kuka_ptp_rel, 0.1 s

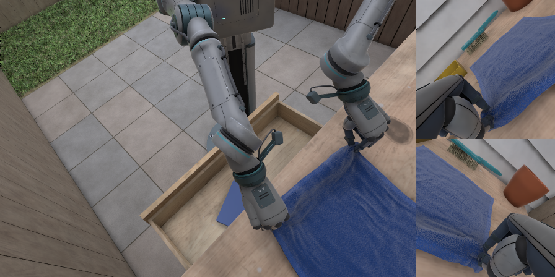R joints 106 -14 -14 29 40 -48 -6, 777 -52 212, 1 -1 -100, 95 32 0, 0, tips 16 45 120, 16 60 122, 7 33 70, -8 29 64, -17 31 56. L joints 121 38 50 96 52 73 -113, 637 194 214, 1 1 -100, -90 -43 -1, 0, tips 16 -43 120, 19 -58 122, 7 -33 70, -8 -29 64, -17 -31 56. Torso joints 770. Camera 938 -114 799, -57 -8 -82, 12 98 -17

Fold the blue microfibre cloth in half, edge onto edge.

R: PTP_REL {A1 3.74, A2 0.66, A3 1.64, A4 4.29, A5 0.55, A6 1.62, A7 -3.23}
L: PTP_REL {A1 2.38, A2 -0.69, A3 -0.08, A4 1.62, A5 -0.61, A6 2.01, A7 0.88}
L: GRIP(0.5)
